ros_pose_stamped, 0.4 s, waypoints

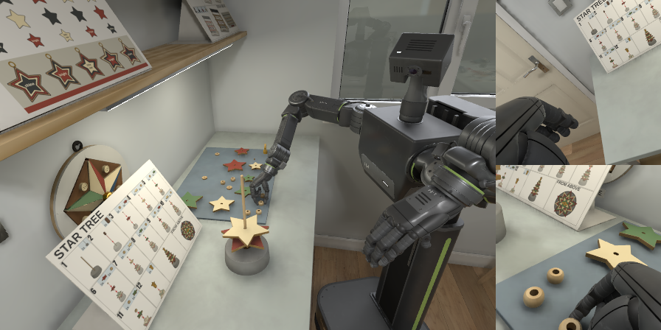R 483 -154 20, 0 50 -87, 100 1 0, 8, tips 13 24 104, 13 52 105, 5 36 60, -9 34 53, -17 33 48. L 363 438 345, 0 0 -100, -100 0 0, 81, tips 13 10 103, 18 -89 104, 3 -90 105, -11 -90 102, -24 -88 86. Base. Camera 635 746 704, -11 -86 -49, -99 15 -5
right_pose: {position: {x: 0.4825, y: -0.1535, z: 0.0203}, orientation: {x: -0.680, y: -0.686, z: -0.182, w: 0.183}}
right_gripper: {position: 0.0079}
right_thumb: {thumb_x: 0.0132, thumb_y: 0.0236, thumb_z: 0.1044}
right_index: {index_x: 0.0131, index_y: 0.0518, index_z: 0.1054}
right_middle: {middle_x: 0.0055, middle_y: 0.0364, middle_z: 0.0599}
right_ring: {ring_x: -0.0086, ring_y: 0.0339, ring_z: 0.0534}
right_little: {little_x: -0.0175, little_y: 0.0325, little_z: 0.0484}
left_pose: {position: {x: 0.3627, y: 0.4377, z: 0.3454}, orientation: {x: 0.707, y: -0.707, z: 0.000, w: 0.001}}
left_gripper: {position: 0.0806}
left_thumb: {thumb_x: 0.0126, thumb_y: 0.0104, thumb_z: 0.1033}
left_index: {index_x: 0.0177, index_y: -0.0891, index_z: 0.1042}
left_middle: {middle_x: 0.0033, middle_y: -0.0896, middle_z: 0.1052}
left_ring: {ring_x: -0.0106, ring_y: -0.0901, ring_z: 0.1021}
left_little: {little_x: -0.0237, little_y: -0.0879, little_z: 0.0857}
base: {forward: 0.0000, left: 0.0000, turn_left: 0.000}

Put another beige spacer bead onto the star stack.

right_pose: {position: {x: 0.4824, y: -0.1534, z: 0.0309}, orientation: {x: -0.680, y: -0.686, z: -0.182, w: 0.183}}
right_gripper: {position: 0.0000}
right_thumb: {thumb_x: 0.0132, thumb_y: 0.0295, thumb_z: 0.1035}
right_index: {index_x: 0.0133, index_y: 0.0466, index_z: 0.1045}
right_middle: {middle_x: 0.0055, middle_y: 0.0364, middle_z: 0.0562}
right_ring: {ring_x: -0.0086, ring_y: 0.0338, ring_z: 0.0506}
right_little: {little_x: -0.0174, little_y: 0.0336, little_z: 0.0461}
left_pose: {position: {x: 0.3625, y: 0.4376, z: 0.3456}, orientation: {x: 0.707, y: -0.707, z: 0.000, w: 0.001}}
base: {forward: -0.0001, left: 0.0000, turn_left: 0.000}
